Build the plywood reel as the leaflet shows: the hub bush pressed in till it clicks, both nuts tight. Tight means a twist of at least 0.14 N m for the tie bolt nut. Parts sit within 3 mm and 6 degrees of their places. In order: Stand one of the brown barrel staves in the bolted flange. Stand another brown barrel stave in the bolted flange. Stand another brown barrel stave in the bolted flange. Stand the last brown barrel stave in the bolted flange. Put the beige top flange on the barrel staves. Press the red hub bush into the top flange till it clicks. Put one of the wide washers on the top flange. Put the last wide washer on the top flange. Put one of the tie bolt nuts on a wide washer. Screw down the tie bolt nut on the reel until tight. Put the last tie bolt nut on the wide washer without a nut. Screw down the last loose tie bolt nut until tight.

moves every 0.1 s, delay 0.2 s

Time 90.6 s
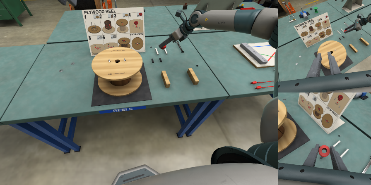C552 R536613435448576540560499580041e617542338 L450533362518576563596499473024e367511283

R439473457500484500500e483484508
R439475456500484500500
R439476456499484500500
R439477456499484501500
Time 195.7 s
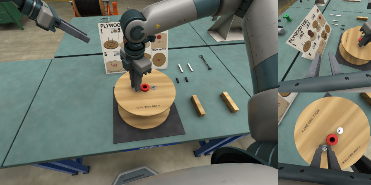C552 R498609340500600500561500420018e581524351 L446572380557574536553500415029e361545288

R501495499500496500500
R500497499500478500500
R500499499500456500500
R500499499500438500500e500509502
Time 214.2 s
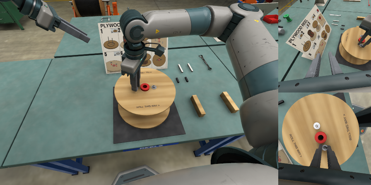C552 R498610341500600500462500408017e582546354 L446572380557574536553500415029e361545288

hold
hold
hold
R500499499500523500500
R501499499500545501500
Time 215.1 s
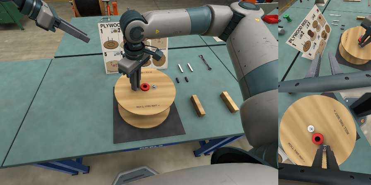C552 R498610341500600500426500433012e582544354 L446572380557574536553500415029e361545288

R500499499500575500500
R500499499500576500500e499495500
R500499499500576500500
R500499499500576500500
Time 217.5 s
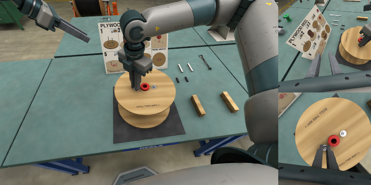C552 R498610341500600500566500425012e582533352 L446572380557574536553500415029e361545288

hold
R501498498
R502495499
R502491499
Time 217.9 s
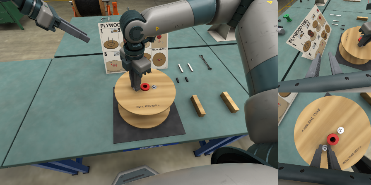C552 R498610341500600500560500420018e582533352 L446572380557574536553500415029e361545288

R501491500
R501494499500496500500
R501497499500477500500
R501499499500455500500
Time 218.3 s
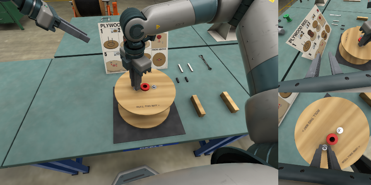C552 R498608341500600500560500420018e582531352 L446572380557574536553500415029e361545288

R501499499500438500500
R500499499500429500500
R500499499500426500500e501510502
R500500499500425500500
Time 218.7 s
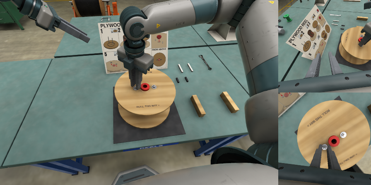C552 R499608341500600500589500454018e582534352 L446572380557574536553500415029e361545288

R501499499500424500500
R501499499500424500500e500508501
R501499499500424500500
R500499499500425500500
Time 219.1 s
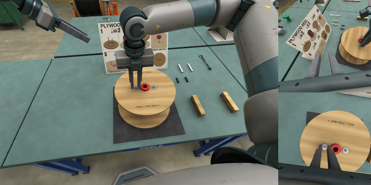C552 R498608341500600500595500531018e582537353 L446572380557574536553500415029e361545288

R500499499500425500500
R501499499500425500500e499507501
R501500499500424500500
R501500499500424500500
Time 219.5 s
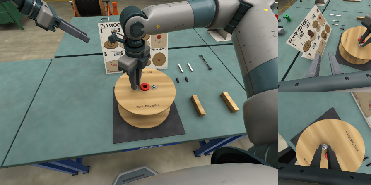C552 R498607341500600500543500590018e582539353 L446572380557574536553500415029e361545288

R501500499500424500500
R500499499500424500500e499507501
R500499499500425500500
R500499499500425500500
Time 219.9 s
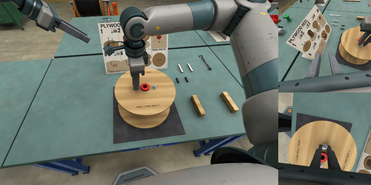C552 R499608341500600500465500594018e582542353 L446572380557574536553500415029e361545288

R500499499500425500500
R501499499500424500500e499505500
R501499499500424500500
R501499499500424500500
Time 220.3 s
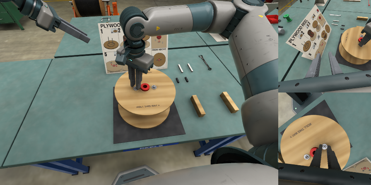C552 R498608341500600500408500540018e582543354 L446572380557574536553500415029e361545288

R501499499500424500500
R501499499500424500500e499507501
R501500499500424500500
R500499499500428500500
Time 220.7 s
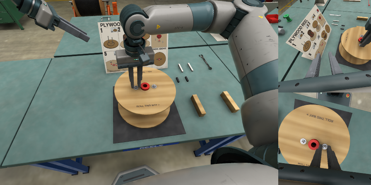C552 R498607341500600500408500461018e582544354 L446571380557574536553500415029e361545288

R500500499500447500500
R500500499501469500500
R501504499
R501508499
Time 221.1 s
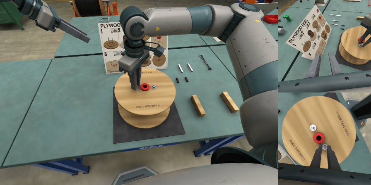C552 R498608341500600500455500411018e582547354 L446572380557574536553500415029e361545288

R501507499500499500500
hold
hold
R500500499500500500482
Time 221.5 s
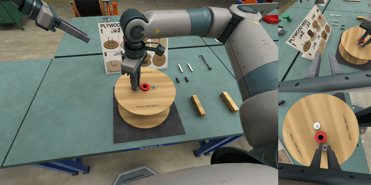C552 R498610341500600500461500408018e582548354 L446572380557574536553500415029e361545288

hold
hold
hold
hold
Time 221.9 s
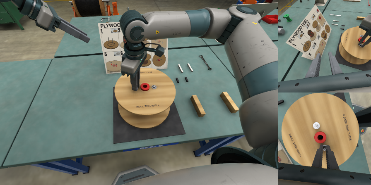C552 R498610341500600500461500408012e582548354 L446572380557574536553500415029e361545288

hold
R501500500500522500500e502498500
R501500500500544500500
R501500500500563500500
R501500500501570500500
R501500499500573500500e500494499
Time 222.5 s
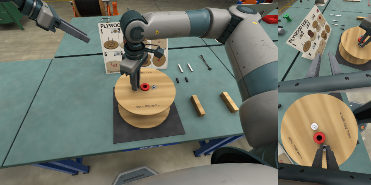C552 R498611341500600500440500420012e582548354 L446573380557574536553500415029e361546288

R501500499500574500500
R501500499500574500500
R501500499500574500500
R501500499500574500500
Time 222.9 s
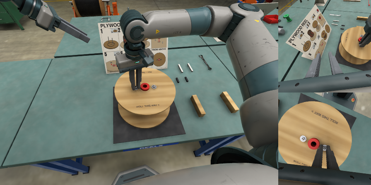C552 R498609341500600500401500484012e582544354 L446571380557574536553500415029e361545288

R501500499500574500500
R500500499500574500500
R500500499500574500500e498494500
R500500499500574500500
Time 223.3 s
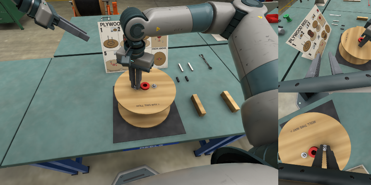C552 R499608341500600500419500559012e582543354 L446571380557574536553500415029e361544288

R500500500500574500500
R500500500500574500500
R500500500500574500500
R500500500500574500500
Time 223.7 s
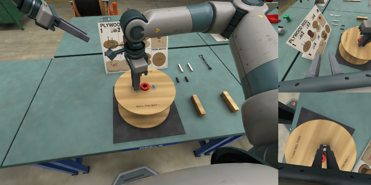C552 R498610341500600500485500599012e582542354 L446572380557574536553500415029e361545288

R500500500501574500500e499495500
R500500500501574500500
R500500500501574500500
R500500500500574500500e499493499
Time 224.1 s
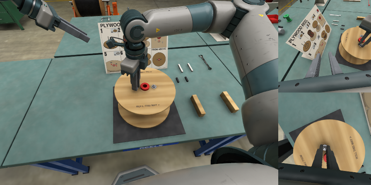C552 R498610341500600500559500581012e582541354 L446572380557574536553500415029e361545288

R500500500500574500500
R500500500500574500500
R500500500500574500500
R501500500501574500500
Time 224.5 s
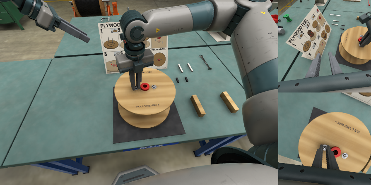C552 R498610341500600500599500516012e582539353 L446572380557574536553500415029e361545288

R501500500501571500500
R501500500501553500500
R501500500500532500500
hold
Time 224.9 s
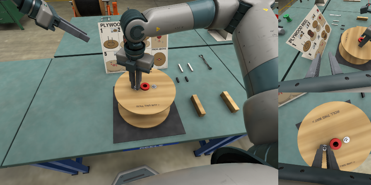C552 R498609341500600500582500443013e582537353 L446572380557574536553500415029e361545288

hold
hold
hold
R500500499500501500515
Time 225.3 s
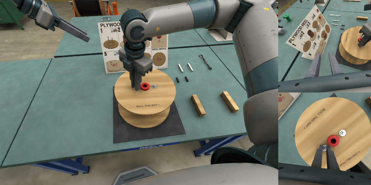C552 R499609341500600500570500429014e582537353 L446571380557574536553500415029e361545288

R500500499500501500504
R500498499
R500486499
R501473500501500500500e502483498
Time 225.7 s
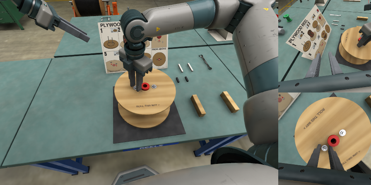C552 R499610341500600500570500428023e582537353 L446572380557574536553500415029e361545288

R506460503503500501500e509474494
R513453509505500503524
R524452518510500507500
R534454527514499509539
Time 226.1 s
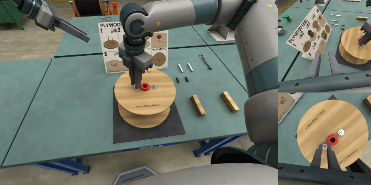C552 R499603341499600501569501428023e585531351 L446572380557574536553500415029e361545288

R541457532517499511500
R544459535518500512540
R545459535518500512536
R545459536518500512521
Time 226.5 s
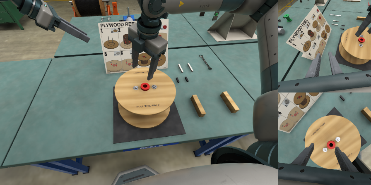C552 R509588350490598515569518430092e603527344 L446572380557574536553500415029e361545288

R545458536519500512500e567506458
R545458536519500512500
R542461532518501511500
R535467527515501509500
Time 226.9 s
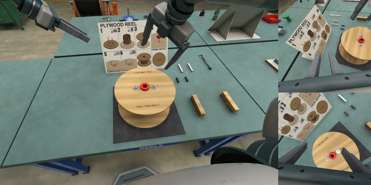C552 R522576361477591534565540436128e624529331 L446572380557574536553500415029e361545288

R523478518510501506500
hold
R504495503
hold
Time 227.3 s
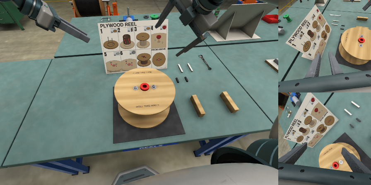C552 R532567369469583547560555442128e634532322 L446572380557574536553500415029e361545288

hold
hold
hold
hold
R499499498
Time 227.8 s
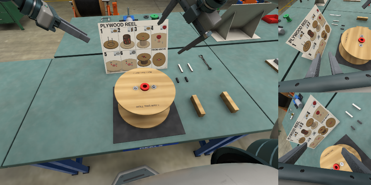C552 R533566370469582548560556443128e635532322 L446572380557574536553500415029e361545288

hold
hold
hold
hold
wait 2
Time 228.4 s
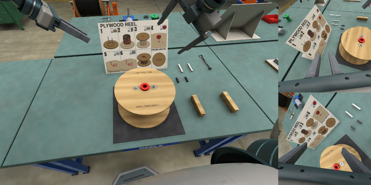C552 R533566370469582548560556443128e635532322 L446572380557574536553500415029e361545288

hold
hold
hold
hold
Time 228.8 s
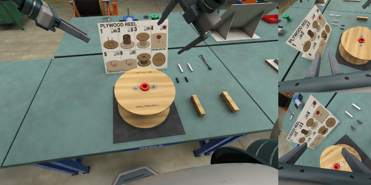C552 R533566370469582548560556443128e635532322 L446572380557574536553500415029e361545288

hold
hold
hold
hold
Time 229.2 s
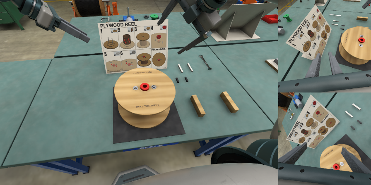C552 R533566370469582548560556443128e635532322 L446572380557574536553500415029e361545288

done
